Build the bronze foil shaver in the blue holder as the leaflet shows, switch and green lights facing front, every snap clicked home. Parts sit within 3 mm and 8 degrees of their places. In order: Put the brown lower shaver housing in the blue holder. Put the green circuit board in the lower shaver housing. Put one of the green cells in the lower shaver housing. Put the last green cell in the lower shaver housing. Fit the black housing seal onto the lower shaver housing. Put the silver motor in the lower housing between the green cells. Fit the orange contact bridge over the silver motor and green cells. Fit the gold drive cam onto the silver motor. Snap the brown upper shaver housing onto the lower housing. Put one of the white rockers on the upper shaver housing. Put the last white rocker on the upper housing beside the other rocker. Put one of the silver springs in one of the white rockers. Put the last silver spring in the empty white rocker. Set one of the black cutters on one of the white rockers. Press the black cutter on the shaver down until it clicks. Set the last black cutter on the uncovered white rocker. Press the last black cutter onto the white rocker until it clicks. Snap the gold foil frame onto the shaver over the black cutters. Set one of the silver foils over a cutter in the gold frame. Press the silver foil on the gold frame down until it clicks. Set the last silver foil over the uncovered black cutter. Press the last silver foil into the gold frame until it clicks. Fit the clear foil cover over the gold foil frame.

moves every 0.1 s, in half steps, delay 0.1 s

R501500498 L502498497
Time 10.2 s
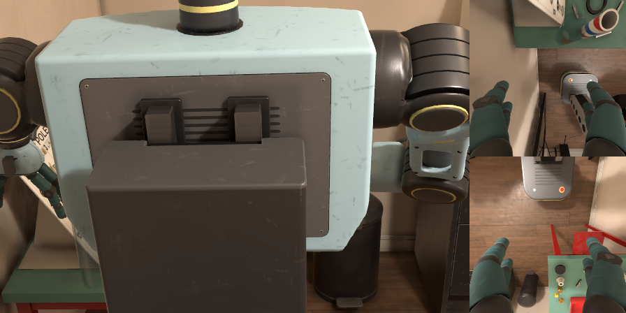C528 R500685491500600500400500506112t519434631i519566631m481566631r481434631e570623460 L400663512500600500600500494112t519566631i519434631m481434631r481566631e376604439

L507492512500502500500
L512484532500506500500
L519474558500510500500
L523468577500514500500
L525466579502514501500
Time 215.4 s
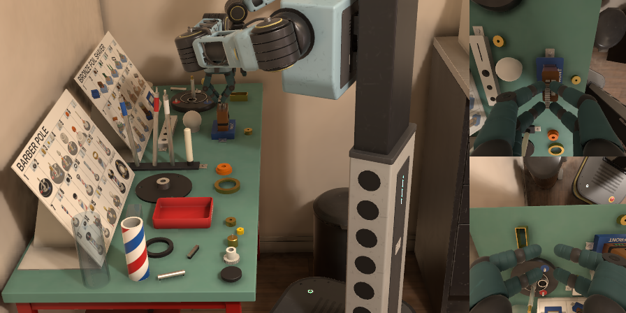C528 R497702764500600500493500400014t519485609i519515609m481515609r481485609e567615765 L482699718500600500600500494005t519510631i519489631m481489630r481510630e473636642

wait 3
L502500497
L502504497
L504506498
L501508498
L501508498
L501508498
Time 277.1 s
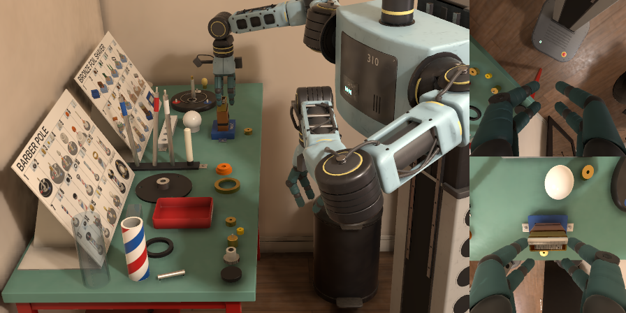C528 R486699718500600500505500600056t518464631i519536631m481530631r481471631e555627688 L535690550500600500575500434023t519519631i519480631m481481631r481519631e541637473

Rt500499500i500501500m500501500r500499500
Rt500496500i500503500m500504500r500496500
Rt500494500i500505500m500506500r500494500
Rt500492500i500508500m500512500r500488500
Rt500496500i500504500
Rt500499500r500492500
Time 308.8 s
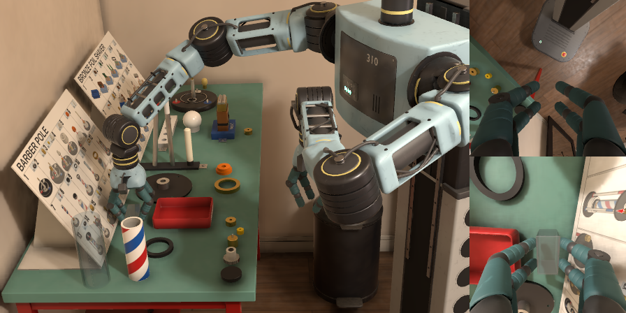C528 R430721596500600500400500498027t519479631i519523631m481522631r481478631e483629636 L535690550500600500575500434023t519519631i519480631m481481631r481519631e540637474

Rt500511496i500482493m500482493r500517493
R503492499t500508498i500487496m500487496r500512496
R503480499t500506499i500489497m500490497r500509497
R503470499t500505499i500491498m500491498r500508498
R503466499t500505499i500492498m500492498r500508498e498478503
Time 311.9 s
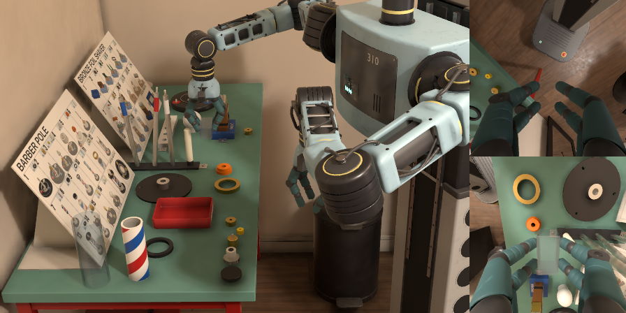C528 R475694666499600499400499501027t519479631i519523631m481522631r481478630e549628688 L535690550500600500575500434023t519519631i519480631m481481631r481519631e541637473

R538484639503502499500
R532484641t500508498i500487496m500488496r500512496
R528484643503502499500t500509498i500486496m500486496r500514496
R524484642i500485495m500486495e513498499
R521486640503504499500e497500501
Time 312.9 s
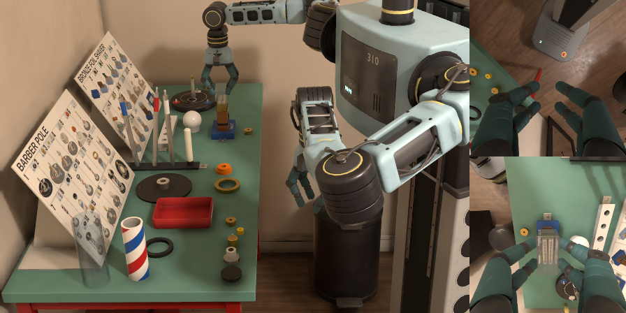C528 R483690715500600500400500504027t519479631i519522631m481522630r481478631e555628688 L535690550500600500575500434023t519519631i519480631m481481631r481519631e541637473

Rt500506498i500490497m500491497r500510497
Rm500490497
hold
Rt500507498i500489497m500489497r500511497
Rt500509498i500486496m500487496r500513496
Ri500485495m500486495r500514495
hold
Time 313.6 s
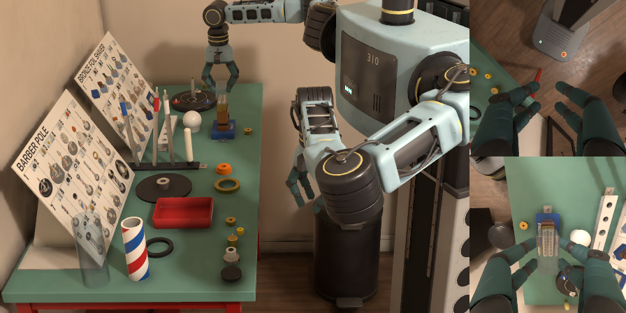C528 R483691718500600500400500504027t519479631i519522631m481522630r481478631e554628688 L535690550500600500575500434023t519519631i519480631m481481631r481519631e541637473

Rt500508498i500486496m500487496r500513496
Rt500507498i500488496m500489497r500511497
Rt500506498i500489496m500490497r500510497
Ri500490497m500491497r500509497
R503504499m500491498r500509498
R501514498500502500500t500507498i500489497m500489497r500511497
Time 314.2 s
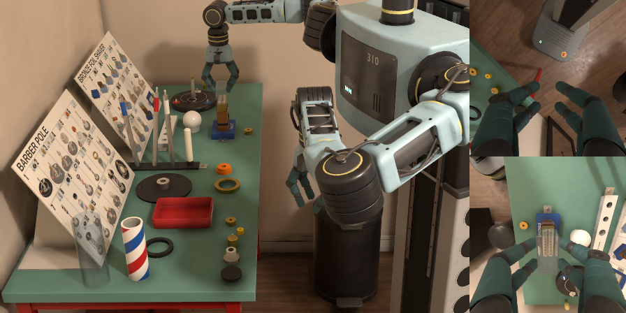C528 R483691718500600501400500504027t519479631i519522630m481522630r481478631e554628688 L535690550500600500575500434023t519519631i519480631m481481631r481519631e541637473

R501524498t500509498i500486496m500487496r500513496
R501530498r500514496
R501532498
R501530498t500508498i500487496m500488496r500512496
R503524499t500507498i500488497m500489497r500511497
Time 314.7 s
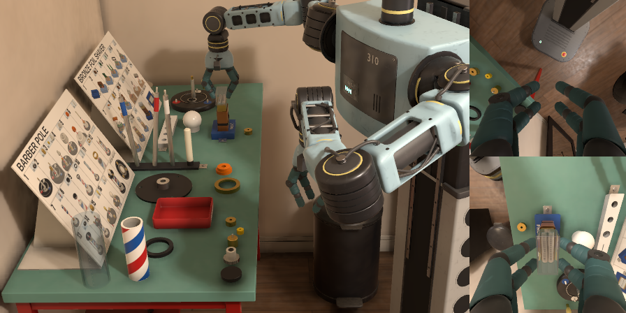C528 R483697718500600500400500505028t519478631i519523631m481522630r481478631e553629688 L535690550500600500575500434023t519519631i519480631m481481631r481519631e541637473

Rt500506498i500489497m500490497r500510497
Ri500490497
Rm500490497
Rt500508498i500488496m500489497r500511497
Rt500509498i500486496m500486496r500514496
Rt500510497i500485495
hold
Rt500508498i500486496m500487496r500513496
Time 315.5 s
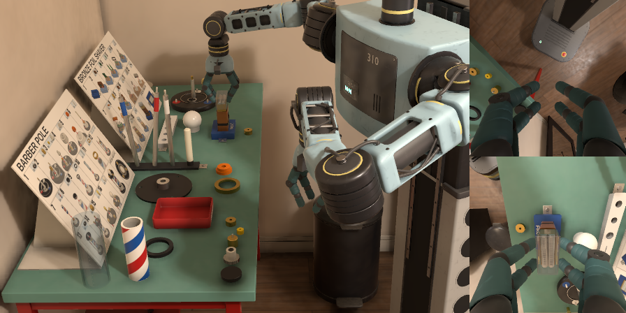C528 R483699718500600500400500504028t519478631i519523631m481522631r481478631e553629688 L535690550500600500575500434023t519519631i519480631m481481631r481519631e541637473

R501506498
R501512498i500487496
R501518498r500512496
R504518498m500488496
R503516499e497512498
R503520499
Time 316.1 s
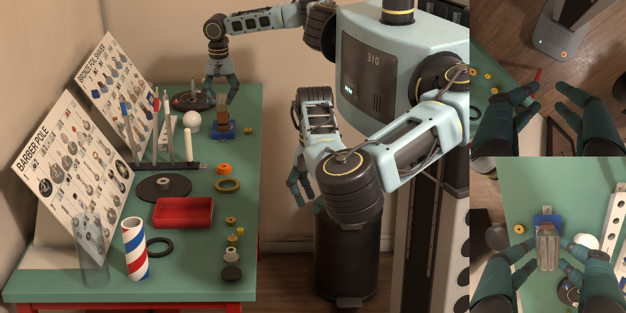C528 R483700718500600501400500504028t519478631i519523631m481522630r481478630e552629688 L535690550500600500575500434023t519519631i519480631m481481631r481519631e541637473

Rt500509497i500485495m500486496r500514496
Rt500510497i500484495m500485495r500516495
R503516499498500499500t500512496i500482494m500482494r500518494
Rt500515495i500478492m500478492r500522492
Rt500516494i500476491m500476491r500524491
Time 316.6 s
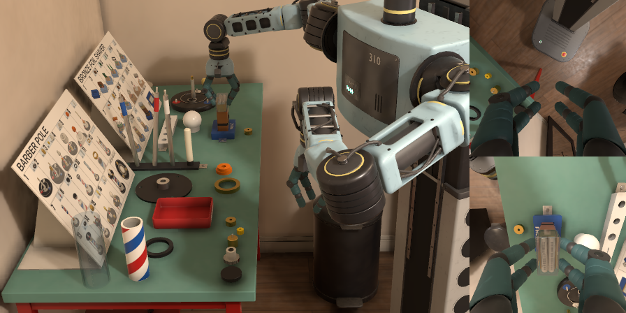C528 R483701718499600500400499505027t518479630i519522630m481522630r481478630e552630688 L535690550500600500575500434023t519519631i519480631m481481631r481519631e541637474

Rt500517494i500475490r500525490
R503512499m500475490
R503506499t500517494i500474489m500474490r500526490
R502500501
R503494499
R503492499
hold
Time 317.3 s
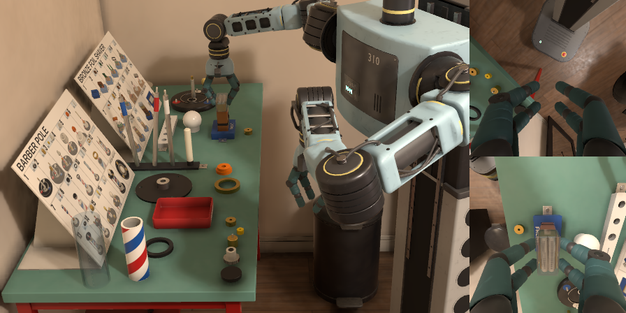C528 R483701718500600500400500504027t518479630i519522630m481522630r481478630e552630688 L535690550500600500575500434023t519519631i519480631m481481631r481519631e541637474

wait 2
R501496498t500513496i500481493m500481493r500519493
R501498498t500504499i500493498m500493498r500507498
Rt500499500i500501500m500501500r500499500
R501496498t500497500i500503500m500503500r500497500
R503484499t500495500i500505500m500505500r500495500
R503470499t500488500i500512500m500512500r500488500
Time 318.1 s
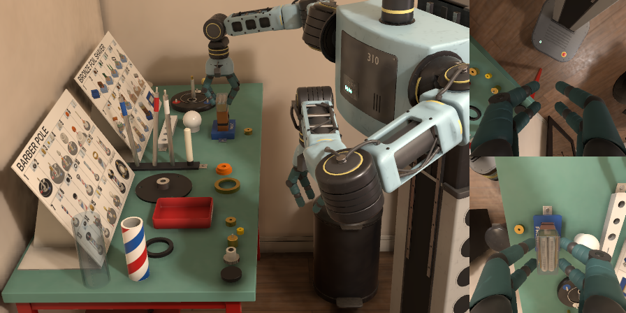C528 R483700718500600500400500505033t518476631i519525630m481524631r481475631e552630688 L535690550500600500575500434023t519519631i519480631m481481631r481519631e541637473

R503462499i500510500m500510500
R504464498t500493500r500493500
R504474498
hold
R503494499i500500501
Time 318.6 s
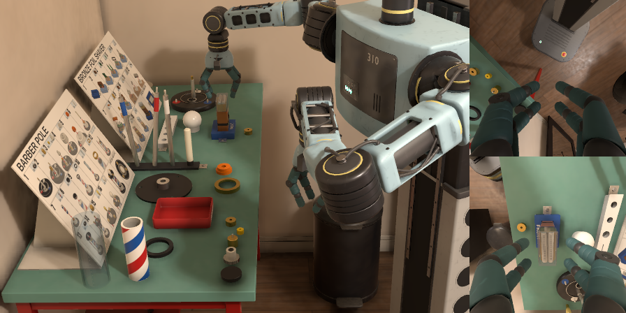C528 R483695718500600500400500504053t518465631i519535630m481534631r481465631e553629688 L535690550500600500575500434023t519519631i519480631m481481631r481519631e541637473

hold
hold
R494486480t500492500i500508500m500509500r500492500
R486472455
R475454424
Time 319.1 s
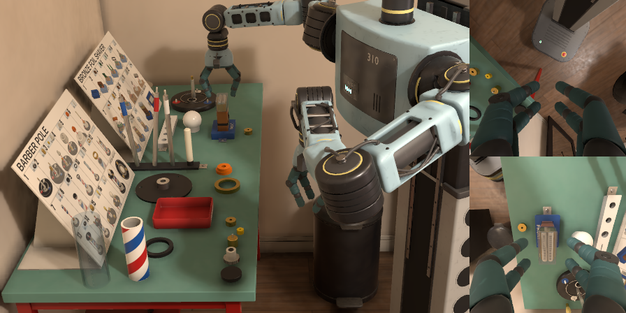C528 R482693716500600500400500504064t518459631i519540631m481540631r481461631e553628688 L535690550500600500575500434023t519519631i519480631m481481631r481519631e541637473

R466440402m500503500
R462430387e487496501
R459426380
R458426377
R458426377
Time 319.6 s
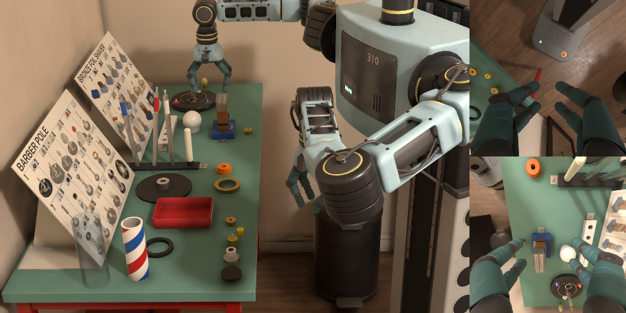C528 R474680695500600501400500505069t518457631i519543631m481543631r481458631e551627688 L535690550500600500575500434023t519519631i519480631m481481631r481519631e541637473

R461430384
R467438397
R474450419
R482464440
R490478465
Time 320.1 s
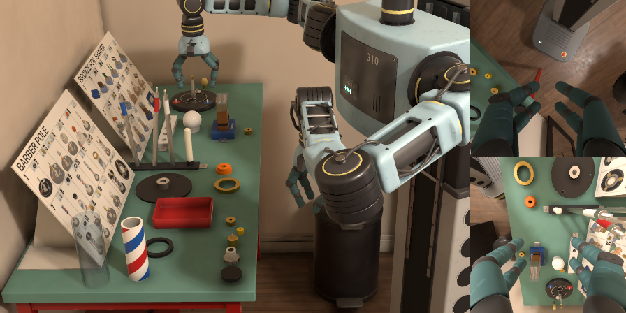C528 R468669676500600500400500505069t518457631i519543631m481543631r481458631e543624688 L535690550500600500575500434023t519519631i519480631m481481631r481519631e541637473

R496488481
hold
hold
hold
R503498499
